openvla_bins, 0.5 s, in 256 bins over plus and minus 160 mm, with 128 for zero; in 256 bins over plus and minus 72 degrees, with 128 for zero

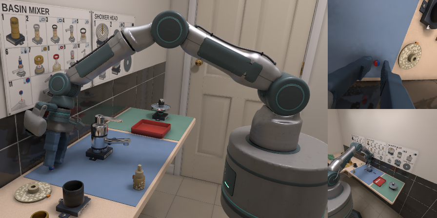R -360 170 852, -17 98 -5, -25 -10 -96, 25. Base. Camera 472, 7 -95 -30

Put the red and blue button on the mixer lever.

128 139 131 128 128 128 53 128 128 128
